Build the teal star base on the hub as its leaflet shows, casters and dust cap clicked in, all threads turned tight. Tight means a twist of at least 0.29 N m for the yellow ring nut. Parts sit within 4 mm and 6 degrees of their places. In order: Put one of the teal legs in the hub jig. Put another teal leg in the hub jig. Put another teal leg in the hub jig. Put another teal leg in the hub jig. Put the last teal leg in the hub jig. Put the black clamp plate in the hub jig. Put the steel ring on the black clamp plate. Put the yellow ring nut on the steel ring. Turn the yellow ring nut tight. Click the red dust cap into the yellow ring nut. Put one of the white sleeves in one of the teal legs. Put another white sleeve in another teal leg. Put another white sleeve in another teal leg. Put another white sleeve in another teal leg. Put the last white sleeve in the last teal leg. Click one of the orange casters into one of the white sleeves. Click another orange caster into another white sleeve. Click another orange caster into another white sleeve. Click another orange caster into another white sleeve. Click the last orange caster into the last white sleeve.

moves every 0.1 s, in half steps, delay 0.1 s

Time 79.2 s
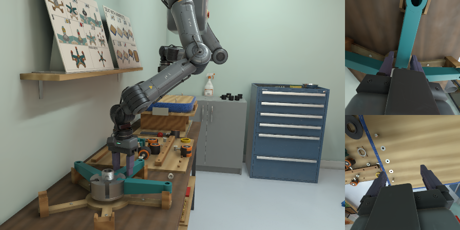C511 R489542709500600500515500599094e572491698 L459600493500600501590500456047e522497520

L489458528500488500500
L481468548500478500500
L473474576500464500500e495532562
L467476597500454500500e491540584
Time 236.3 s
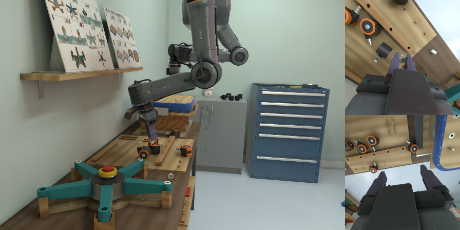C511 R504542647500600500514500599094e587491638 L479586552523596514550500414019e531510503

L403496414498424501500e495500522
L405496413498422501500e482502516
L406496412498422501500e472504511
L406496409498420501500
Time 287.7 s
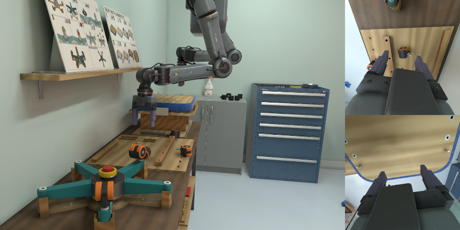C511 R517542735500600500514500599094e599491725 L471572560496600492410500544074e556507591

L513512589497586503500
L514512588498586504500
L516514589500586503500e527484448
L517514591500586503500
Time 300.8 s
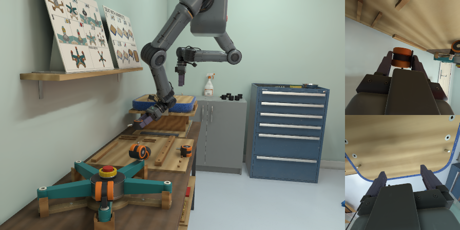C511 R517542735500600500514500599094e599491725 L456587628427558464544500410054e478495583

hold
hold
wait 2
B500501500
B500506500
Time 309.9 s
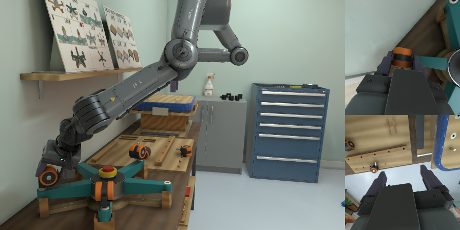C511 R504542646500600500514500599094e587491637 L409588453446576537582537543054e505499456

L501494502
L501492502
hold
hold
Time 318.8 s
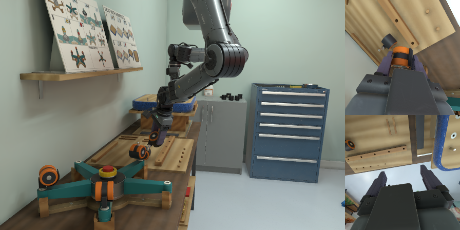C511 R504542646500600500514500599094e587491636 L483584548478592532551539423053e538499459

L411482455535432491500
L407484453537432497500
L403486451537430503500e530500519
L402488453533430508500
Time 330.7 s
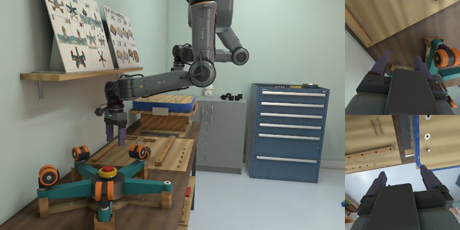C511 R511542670500600500514500599094e593491657 L445585535499600500572500430071e528511511

B490436499
B490435499
B490436500
B490438500
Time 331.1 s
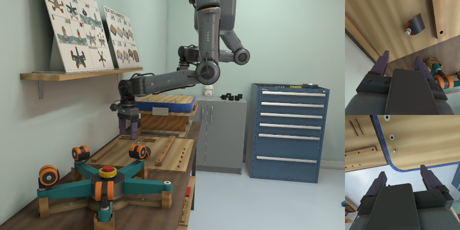C511 R520542698500600500514500599094e601491685 L454585563499600500572501430071e536511539

B491441500
B492446500
B493453500
B494461500
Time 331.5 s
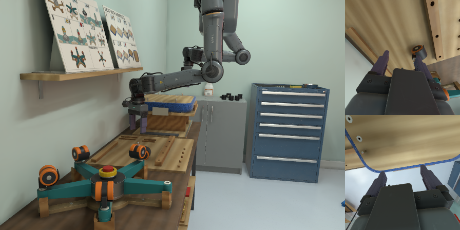C511 R528542723500600500514500599094e609491710 L461585588499600500572501430071e544511564

B495470500
B496480500
B498490500
hold
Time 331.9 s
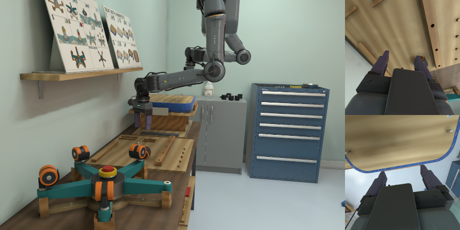C511 R531542734500600500514500599094e613491724 L465585600499600500572500430071e548511578

hold
hold
hold
hold
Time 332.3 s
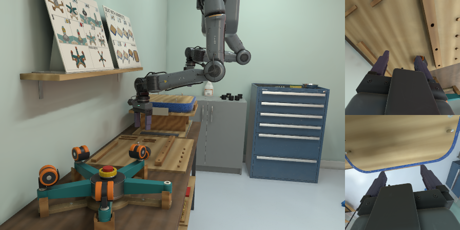C511 R531542734500600500514500599094e614491724 L465585599499600500572500430071e549511578

hold
L499500498498498501503
L493498495493494504500
L485498489485486507500
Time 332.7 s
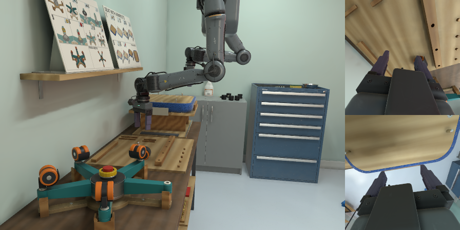C511 R531542734500600500514500599094e614491724 L465585599499600499573500431071e549511578

L479508479472474513500
L480520470459464517500
L493530458451458516500
L508534454446454514500
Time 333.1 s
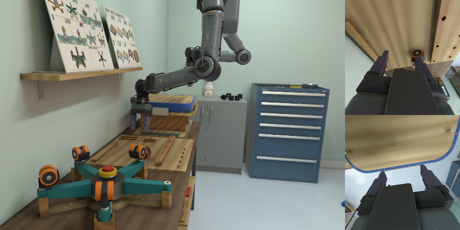C511 R531542734500600500514500599094e614491724 L461588594492596473586493450074e539508563

L524536451443452510500
L535534452446456504500
L536526462457466502500
L529518472473478499500
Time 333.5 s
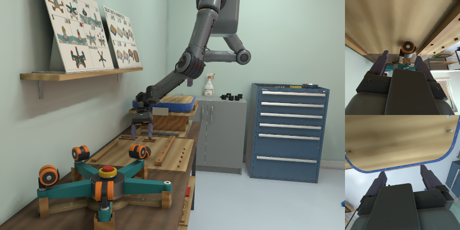C511 R531542734500600500514500599094e614491724 L466595583503576435598485487074e520505564

L517510486487490498500
hold
L501500502500500500500
hold
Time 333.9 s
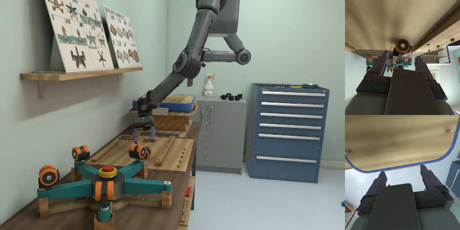C511 R531542734500600500514500599094e614491724 L469597580509570429598483496074e518506569

hold
L501508492500500497500
L502520480500498494500
L502530469499498496500
L504536462
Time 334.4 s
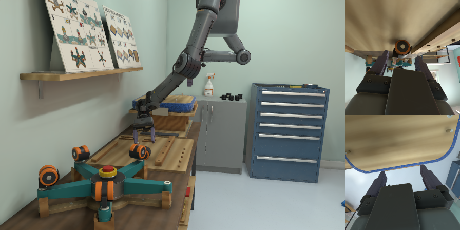C511 R531542734500600500514500599094e614491724 L470599578511569429598481496074e518506569

L504538462
L505532466
L503520479
hold
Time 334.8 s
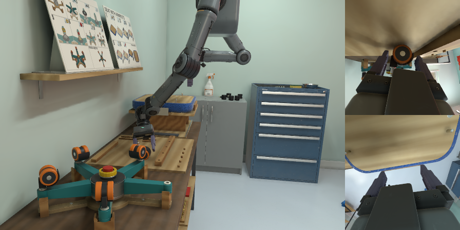C511 R531542734500600500514500599094e614491724 L471607570511569429598480497074e517506571

hold
L500500500500500500460
L500500500500500500460
L500500500500500500460
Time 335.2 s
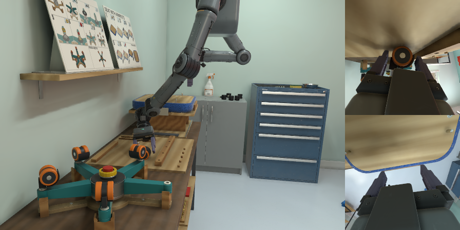C511 R531542734500600500514500599094e614491724 L471608569511569429598481497074e517506571

L500500500500500500460
L500500500500500500490
L500500500500500500490
L500500500500500500490
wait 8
L499500498
hold
hold
L500498500
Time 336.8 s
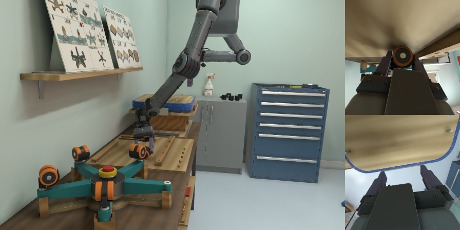C511 R531542734500600500514500599094e614491724 L471608569511569429598480497057e517506571

L500486500
L500476500504498499500
L498482501516494500500
L497490503528492499500
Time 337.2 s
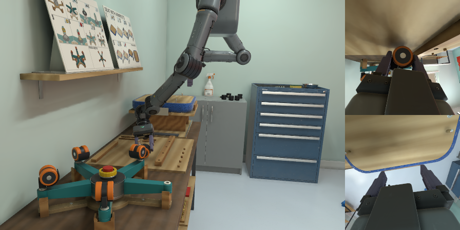C511 R531542734500600500514500599094e614491724 L471605569512571431598480497057e519506568

L497496505544488502500
L495498507552484505500
L494498505555482506500
L494500508556482507500
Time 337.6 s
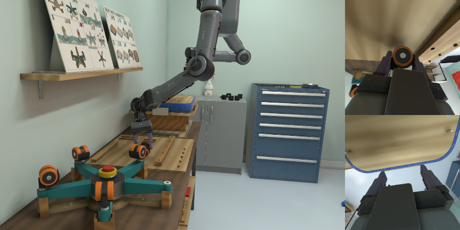C511 R531542734500600500514500599094e614491724 L470604571516591461599483501057e532508563

L495500504555482508500
L496500501554482511500e530512569
L496498501556480513500e501508562
L498498501556480513500e472504545
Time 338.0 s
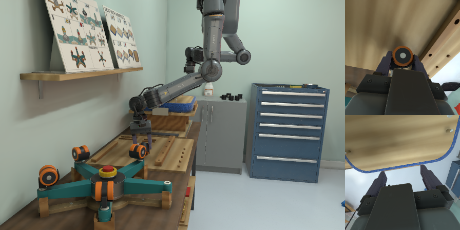C511 R531542734500600500514500599094e614491724 L469604572510599504599490508057e543511576

L500500503561480516500e448498510
L503498503569478520500
L501494504568478521500
L497494505557482520500
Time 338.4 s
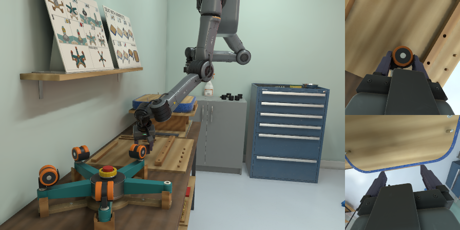C511 R531542734500600500514500599094e614491724 L469604573492586551598497521057e533511580

L498502501537488516500
L499516498516494507500
L501524502e482486460
L500524500500500500500e485488470
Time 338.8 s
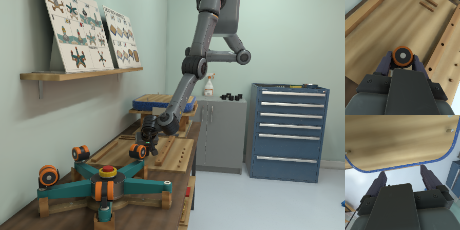C511 R531542734500600500514500599094e614491724 L469606574480570568596500529057e525507566

L502516496500500500517
L502506499
hold
hold
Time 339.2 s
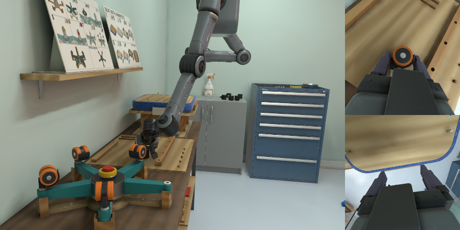C511 R531542734500600500514500599094e614491724 L469608574480570568596500528071e522505561

L500502500
hold
hold
hold
L504488489
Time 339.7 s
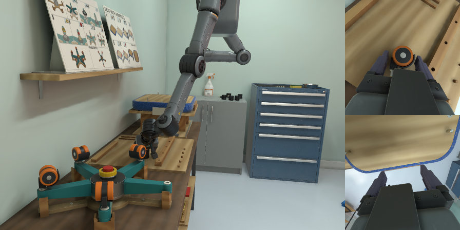C511 R531542734500600500514500599094e614491724 L469609573480570568596500528074e522505561

L507476478
L511464464
L510458460497500500500
L503466473493500498500
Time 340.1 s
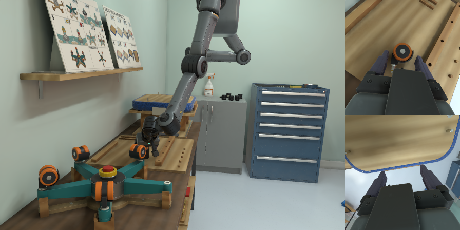C511 R531542734500600500514500599094e614491724 L470604569480570568596500528074e525506561

L496478493489500496500
L487488509476500494500
L480492517464502489500
L478492524457500487500
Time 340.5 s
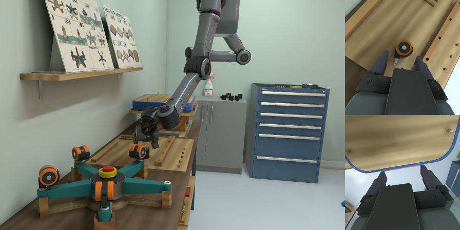C511 R531542734500600500514500599094e614491724 L470598565482578559596500529074e530509569

L477494522449500486500
L478494524443500486500e568506542
L481494527444500487500e561502498
L487498527448500489500
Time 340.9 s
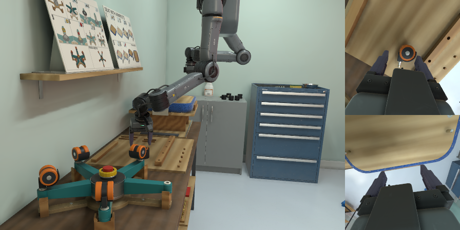C511 R531542734500600500514500599094e614491724 L465597570493596526596499528074e542511583

L493502522450500488500
L498502523449500486500
L501506526449500486500
L504508523447500485500
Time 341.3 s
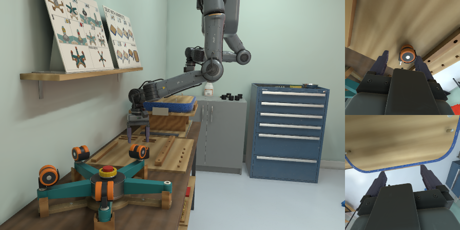C511 R531542734500600500514500599094e614491724 L463597576504599487596500529074e543510570

L510510523443500483500
L515512524438500482500
L516512518446502486500
L512508511464502489500
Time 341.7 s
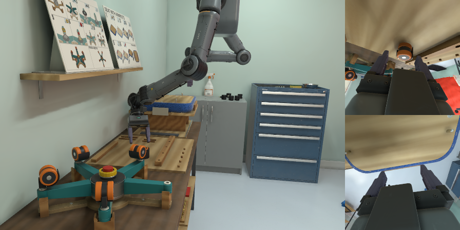C511 R531542734500600500514500599094e614491725 L465599581517583446596500529074e522507569

L510506502481500493500
hold
hold
hold
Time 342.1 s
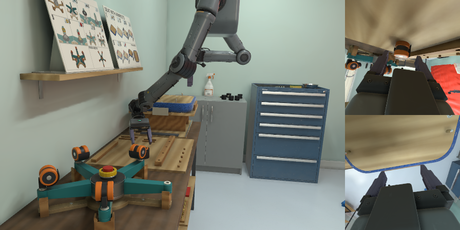C511 R531542734500600500514500599094e614491725 L466600582521570432596500529074e513506578

hold
L503510492
L506520482
L508528472
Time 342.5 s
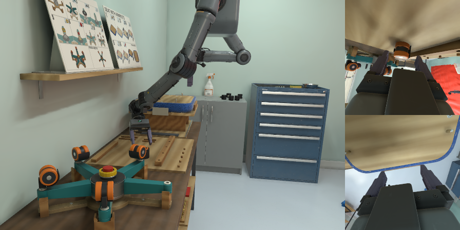C511 R531542734500600500514500599094e614491724 L467602581521571432596500529074e513506578

L508532469
L508528472
L506522479
L504512489
